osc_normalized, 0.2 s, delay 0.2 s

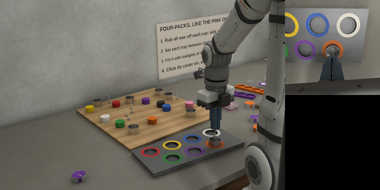R 344 -92 83, 0 0 -100, 0 -100 0, 2. Base. Camera -315 558 529, 81 -48 -35, -53 -84 -6

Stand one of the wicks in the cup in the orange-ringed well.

[-0.006, -0.003, -0.045, 0.000, 0.000, 0.000, 0.93, 0.000, 0.000, 0.000]
